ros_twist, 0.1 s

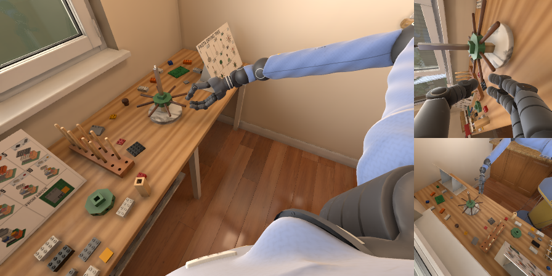R 799 -253 140, 26 87 -43, -20 -39 -90, 18, tips 0 -21 176, 15 20 178, -15 19 178. Base. Camera 126 -39 688, 59 -26 -76, -40 -91 0

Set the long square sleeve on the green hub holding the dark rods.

twist: {linear: {x: 0.000, y: 0.000, z: 0.000}, angular: {x: 0.00, y: 0.00, z: 0.00}}
gripper: {position: 0.019}
thumb: {thumb_x: 0.000, thumb_y: 0.000, thumb_z: 0.000}
index: {index_x: 0.000, index_y: 0.000, index_z: 0.000}
middle: {middle_x: 0.000, middle_y: 0.000, middle_z: 0.000}
cmd_vel: {linear: {x: 0.000, y: 0.000}, angular: {z: 0.00}}
